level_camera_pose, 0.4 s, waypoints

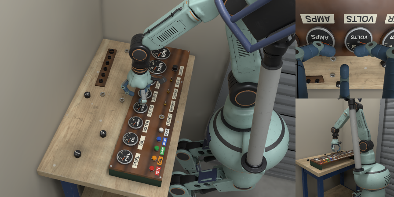R 17 987 865, 1 100 -1, -68 0 -73, 37, tips 0 -27 133, 23 13 133, -23 13 133. Camera 1084, 4 75 66, 100 -5 0
R504747466501600499432500427037t500500500i500500500m500500500

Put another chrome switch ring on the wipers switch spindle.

R488757479500600500432500427037i500501499m499500499
